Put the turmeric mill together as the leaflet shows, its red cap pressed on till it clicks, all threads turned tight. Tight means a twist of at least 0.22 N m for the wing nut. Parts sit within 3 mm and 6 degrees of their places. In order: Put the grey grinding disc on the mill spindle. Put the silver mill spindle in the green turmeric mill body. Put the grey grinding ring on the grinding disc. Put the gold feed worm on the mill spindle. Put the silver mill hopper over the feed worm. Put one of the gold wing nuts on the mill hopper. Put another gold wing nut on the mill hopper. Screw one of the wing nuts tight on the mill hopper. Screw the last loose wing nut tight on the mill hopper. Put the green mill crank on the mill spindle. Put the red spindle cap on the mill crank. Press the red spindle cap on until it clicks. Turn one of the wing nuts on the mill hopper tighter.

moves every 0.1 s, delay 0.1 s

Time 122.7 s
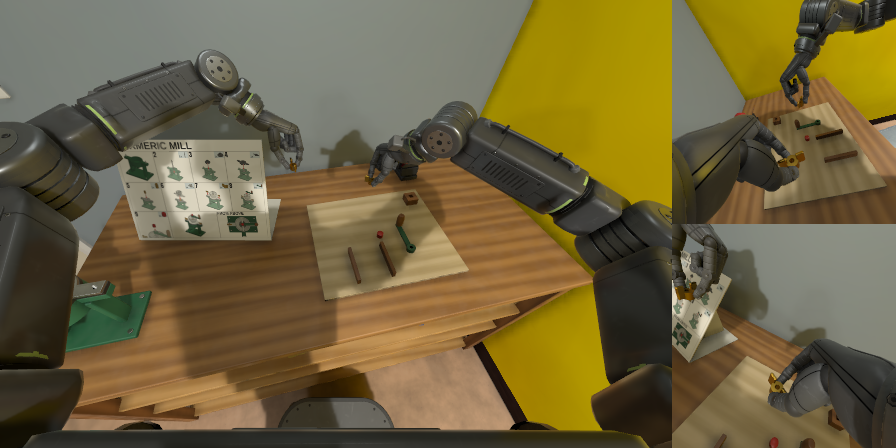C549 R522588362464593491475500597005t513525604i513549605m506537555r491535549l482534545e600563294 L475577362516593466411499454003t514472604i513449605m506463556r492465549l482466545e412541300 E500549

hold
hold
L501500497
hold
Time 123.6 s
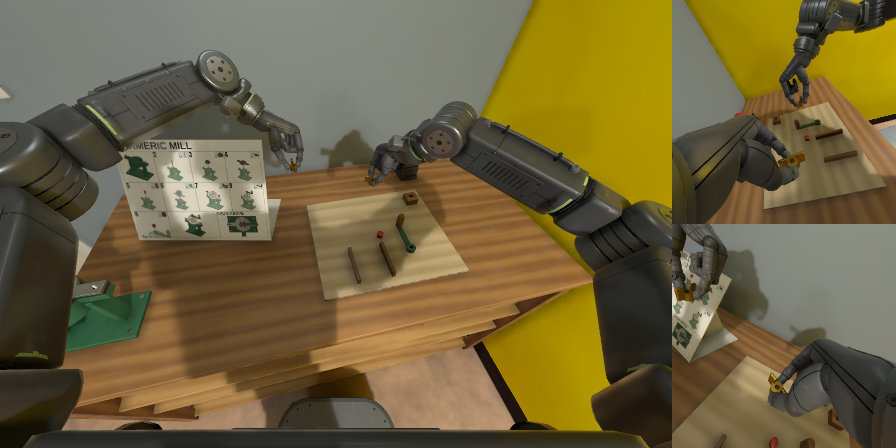C549 R522588362464593491475500597005t513525604i513549605m506537555r491535549l482534545e600563294 L475577361516593466411499454003t513472604i513449606m506463556r492465549l482466545e412541300 E500549

B493519504
B490526506
B488533508
B485540509
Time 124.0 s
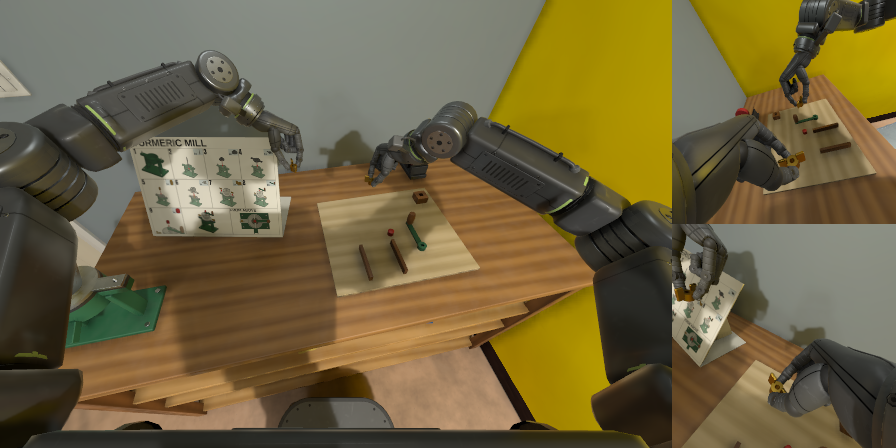C549 R522588361464593491475500597005t513525604i513549605m506537555r491535549l482534545e602563294 L475577361516593466411498454003t513472604i513449606m506463556r492465549l482466545e414541301 E500549

B483546510
Rt500505499r500500501 B481551512
B480555513
B478559514
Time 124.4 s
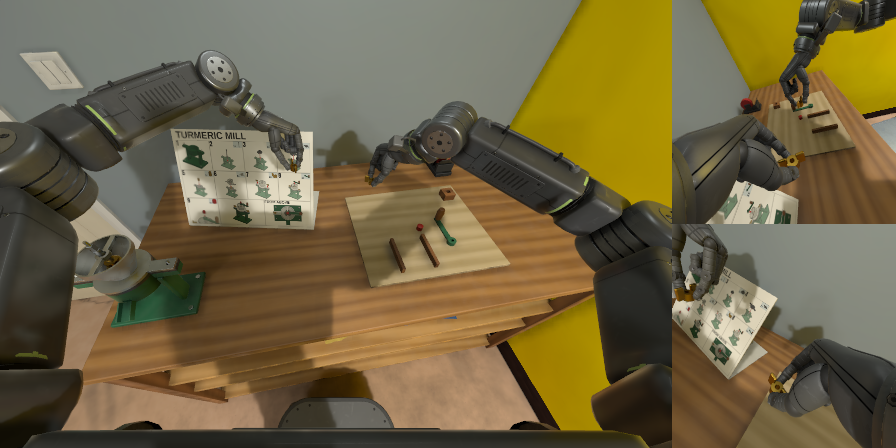C549 R522588361464593491475500597005t513525605i513549605m506537555r491535550l482534545e603563294 L475577361516593466411498454003t513472604i513449606m506463556r492465549l482466545e415541302 E500549

B477562514
B476565515
B475566515
B475566516
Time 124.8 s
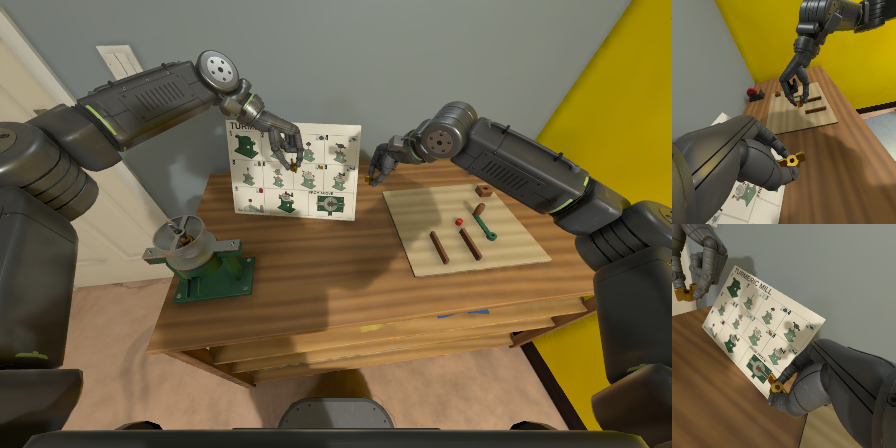C549 R522588361464593491475500597005t513525605i513549605m506537555r491535550l482534545e604563294 L475577361516593466411499454003t513472604i513449606m506463556r492465549l482466545e416541302 E500549

B475566515
B476565515
B477562514
B478559514
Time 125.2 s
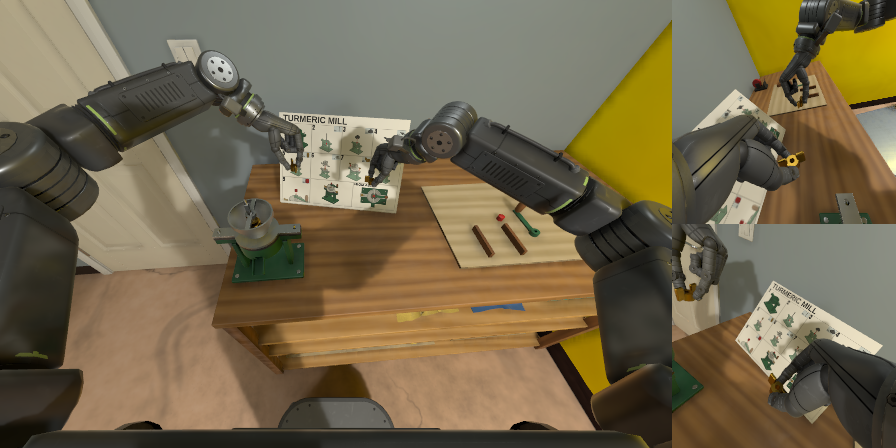C549 R522588362464593491475500597005t513525605i513549605m506537555r491535550l482534545e605563295 L475577361516593466411499454003t513472604i513449606m506463556r492465549l482466545e416541302 E500549

B479555513
B481550512
B483544510
B486539509
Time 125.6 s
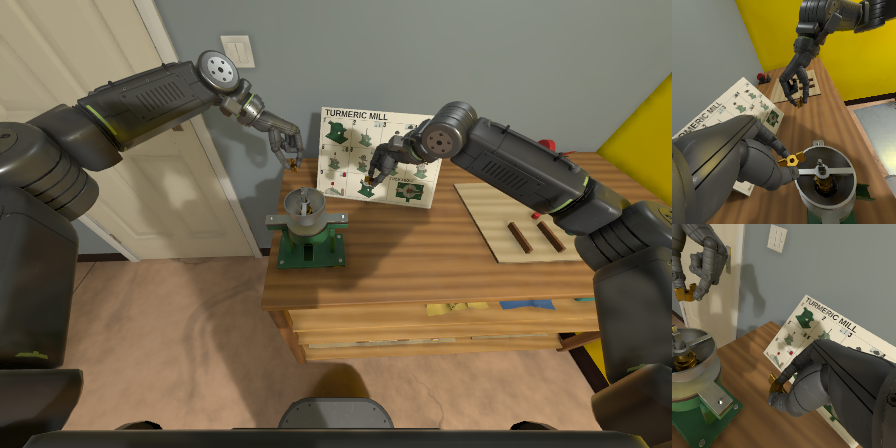C549 R522588361465593491475500597005t513525605i513549605m506537555r491535550l482534545e604563294 L475577361517593466411499454003t513472604i513449606m506463556r492465549l482466545e416542301 E500549

B488532507
B491525506
B494518504
B497511502
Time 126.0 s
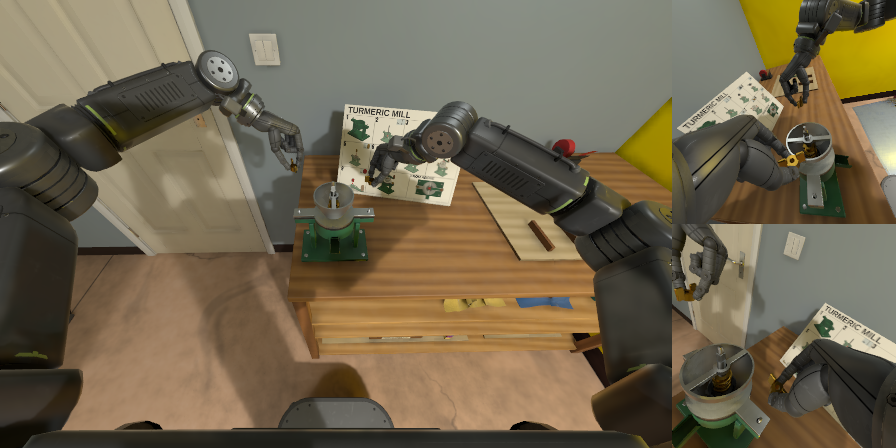C549 R522588361464593491475500597005t513525605i513549605m506537555r491535550l482534545e602563294 L475577361516593466411499454003t513472604i513449606m506463556r492465549l482466545e414542301 E500549

hold
hold
hold
hold
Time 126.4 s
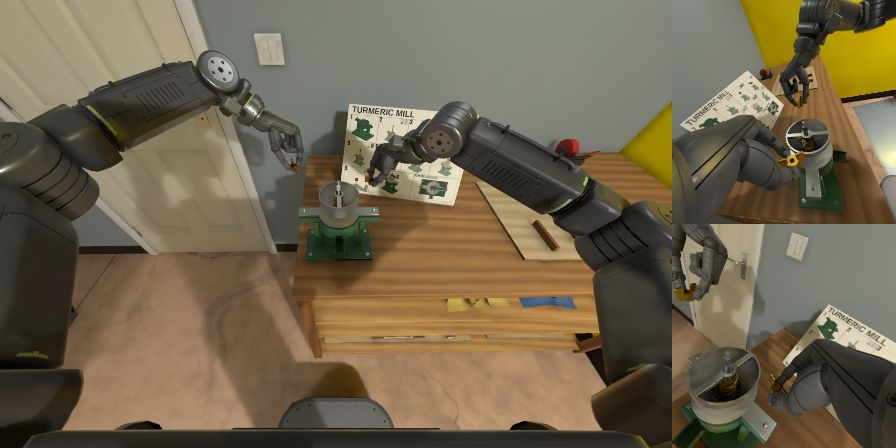C549 R522588362464593491475500597005t513525605i513549605m506537555r491535550l482534545e600563294 L475577361516593466411499454003t513472604i513449606m506463556r492465549l482466545e412542300 E500549

hold
hold
hold
hold
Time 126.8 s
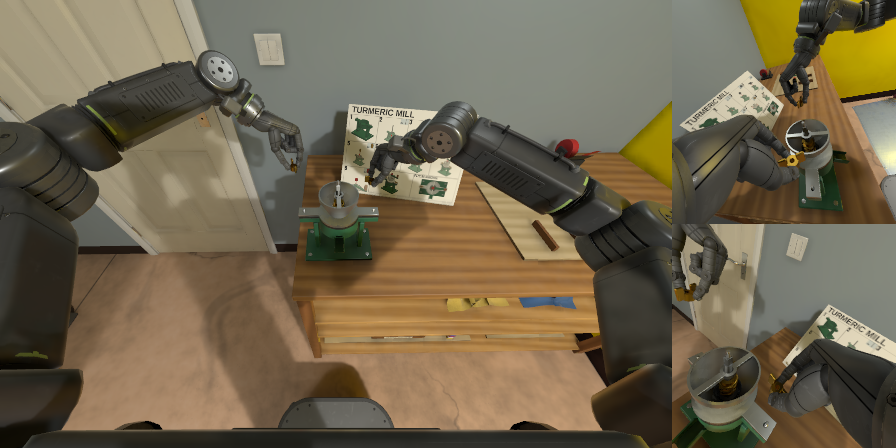C549 R522588362464593491475500597005t513525605i513549605m506537555r491535550l482534545e601563294 L475577361516593466411499454003t513472604i513449606m506463556r492465549l482466545e412541300 E500549

R504505496500504500500 L502514497500503500500
R507512494501508501500 L504530495500506500500
R509524493501510501500 L506545493499509499500
R508532494501510501500 L508552493499510499500
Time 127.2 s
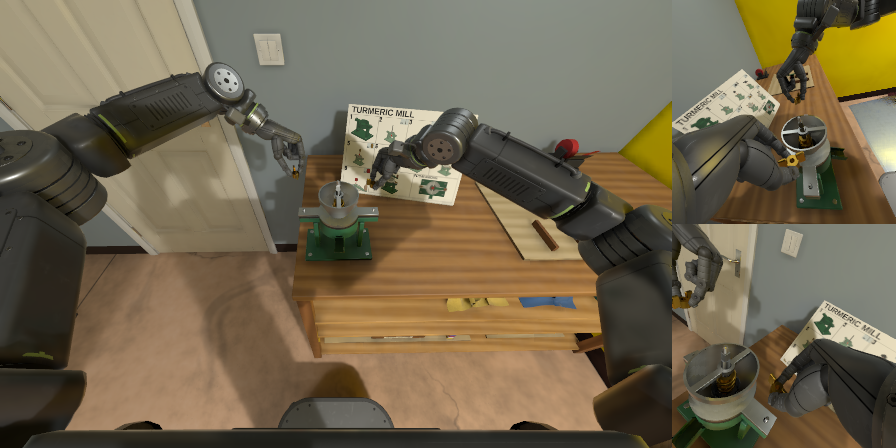C549 R523591361463593494481499598005t513525605i513549605m506537555r491535550l482534545e602564293 L476584361515593465409499458003t513472604i513449606m506463556r492465549l482466545e413544301 E500549

R505534495500507500500 L507549494500509499500e516526509
R503530496500504500500 L505541495500507500500t500494498i501506498
R501524497 L502532496t500493498i501507498
R500520498 L500525496t500494498i501506498m500500499r500499500
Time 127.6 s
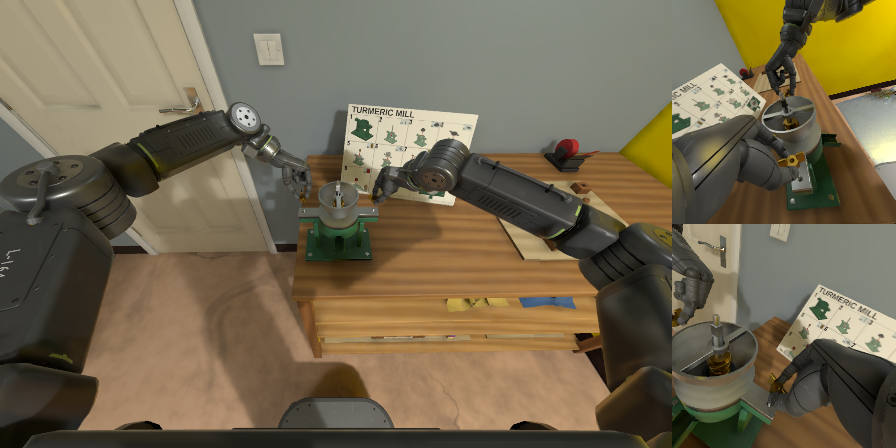C549 R525602360462593497489499599005t513525605i513549605m506537555r491535550l482534545e604569290 L478601359512592463405499467003t513472604i513449606m506463556r492465549l482466545e416553303 E500549

R500513498 L500515497t500495499
Lm499500500
Lm500500501
Li500505498r500501500
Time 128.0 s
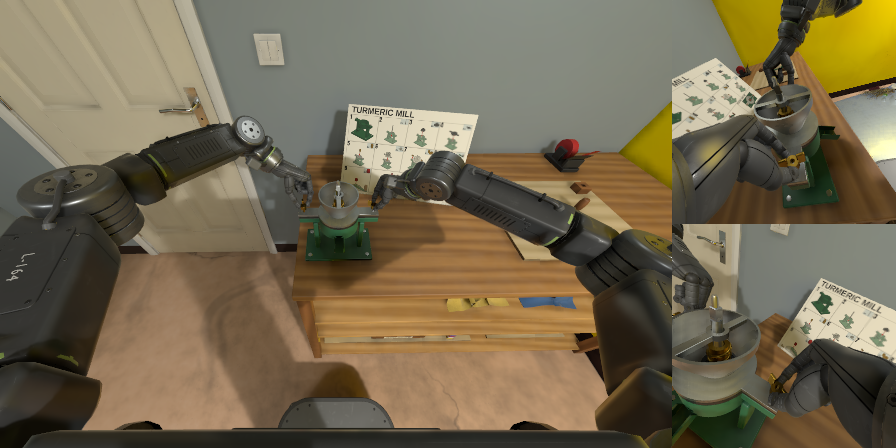C549 R525606359462593497489499599005t513525605i513549605m506537555r491535550l482534545e604572289 L478606359512592463405499468003t513472605i514450605m505463555r492464549l482466545e417556303 E500549

hold
R500500499500501500500
R500501499500502500500 L499501498500497499500
R500502498500504501500 L499502498500494499500
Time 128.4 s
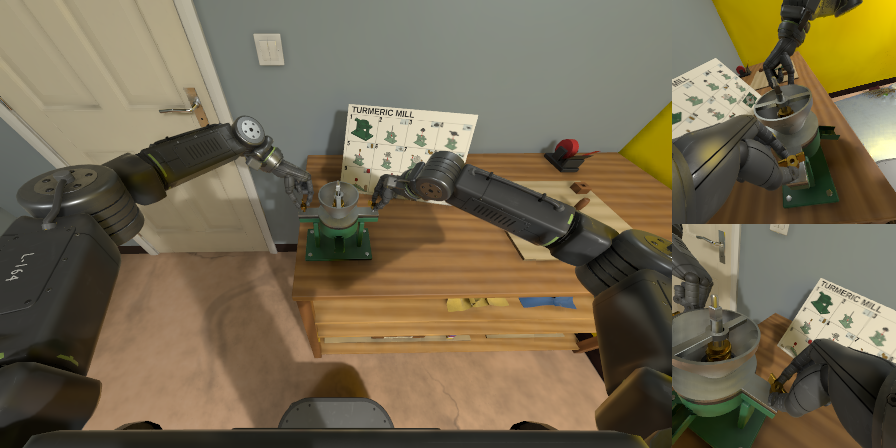C549 R525606359462593497490499599005t513525605i513549605m506537555r491535550l482534545e604572289 L478606359512592463405499468003t513472605i513450605m506463556r492465549l482466545e417556303 E500549

R500502498 L499503499
R500502499
R499501499
R499501499 L499501498
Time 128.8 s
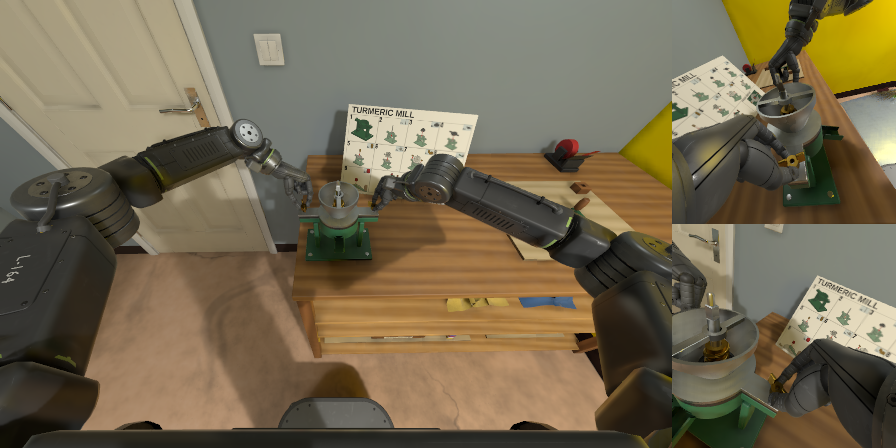C549 R525607360461592498493499600005t513525605i513549605m506537555r491535550l482534545e604573289 L478607359514592464407500463003t513472605i513450605m506463556r492465549l482466545e415557303 E500549

R499501498 L499501497
R500501497 L500501496
L501501497
R501501498 L501501498
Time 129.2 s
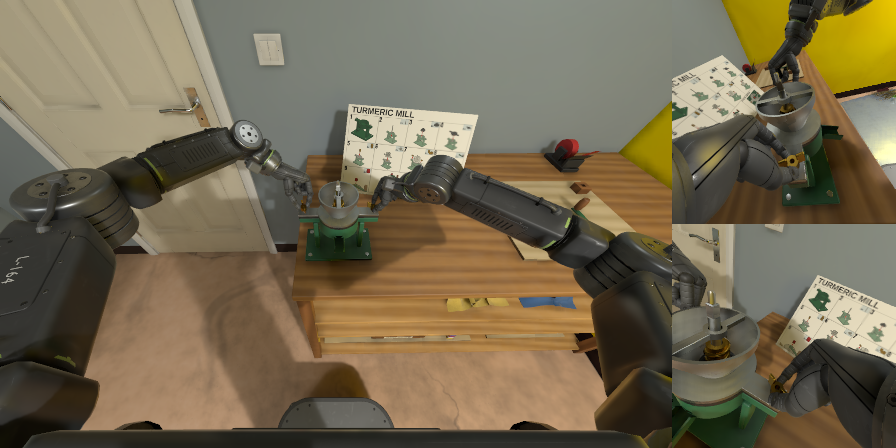C549 R525608359461592498493499600005t513525605i513549605m506537555r491535550l482534545e604573289 L478607359514592464407500463003t513472605i513450605m506463556r492465549l482466545e415557302 E500549

R501501499 L501501499
R500501500 L500501499
R500501499
L500501498
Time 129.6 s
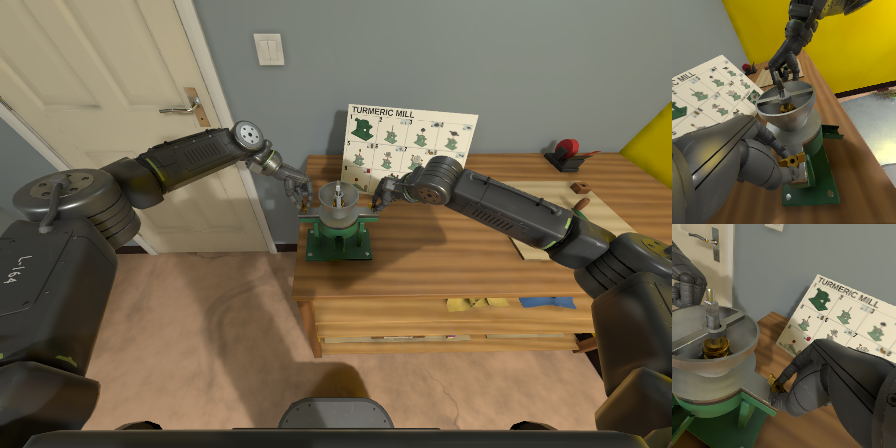C549 R525608359461592498493499600005t513526605i513550605m506537555r491535550l482534545e604573288 L478608359514592464407500463003t513472605i513450605m506463556r492465549l482466545e415557303 E500549

R500501498 L500501497
L500502497t501494498i501504499
R500501498
R500501498 Lt502493498
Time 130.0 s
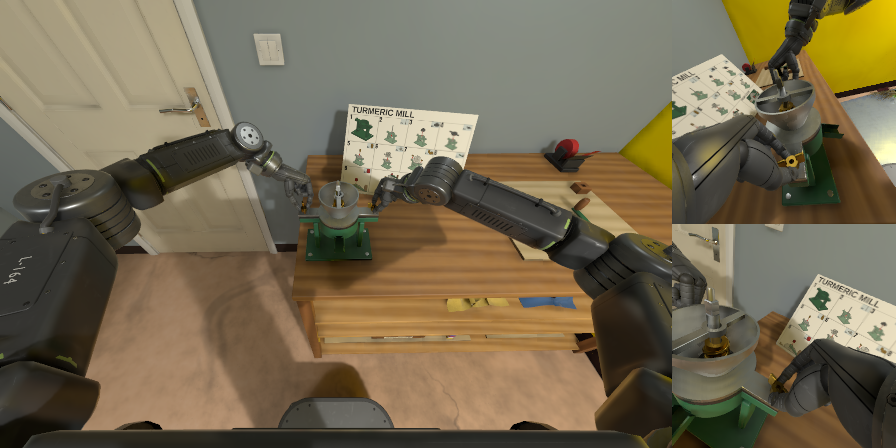C549 R525608359461592498493499600005t513526605i513549605m506537555r491535550l482534545e604573288 L478608359514592464407500463003t512472605i513450605m506463556r492465549l482466545e415558302 E500549

Lt502492498i501506499
Lt502491497i501507498m500500499r500499499l500499499
Rt500506498i501494498r500500499 Lt502490497i501509498m500500498
Rt500505499i501495499 Lt502492498i501507498
Rt500501500i500498500r500500499 L500500498t500498499i500502499m500500501r500501500l500501500
Rt500499500i500501500r500500501 Lt500501500i500499500r500501501l500501501
Rt500498500i500501500 Lt500502500i500498500
R500500499t500498500i500502500 Lt500502500i500498500
Rt500497500i500502500 Lt500502500i500497500
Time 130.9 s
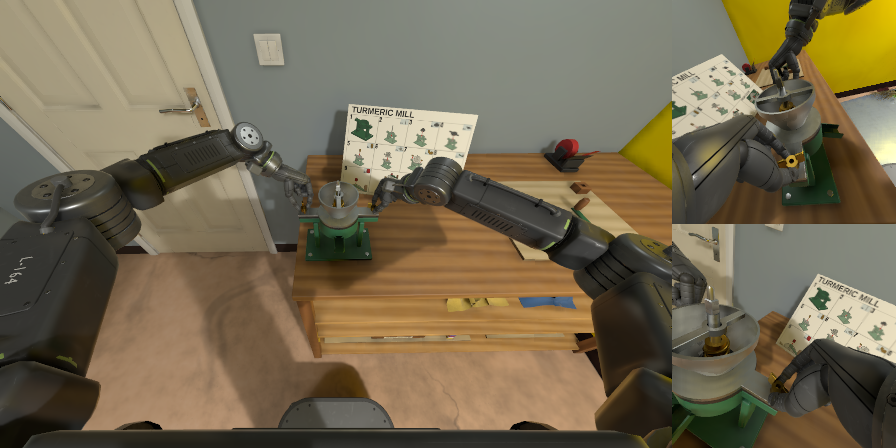C549 R525609359461592498493499600007t513525604i513551605m506537556r491535550l482534545e604573288 L478608359514592464407500463005t512474604i513448605m506463556r492465549l481466545e415558303 E500549

Rt500494500i499507500m500500501l500500501 Lt500505500i500494500m500500501r500500501l500500501
Rt500491500i500511500m500500502r500499502 Lt501510500i500489500m500500502r500500503l500500502
Rr500498503l500500501 Lt500509500l500500503
Ri500506500m500500502l500500501 Lt500507500m499501504r500500503
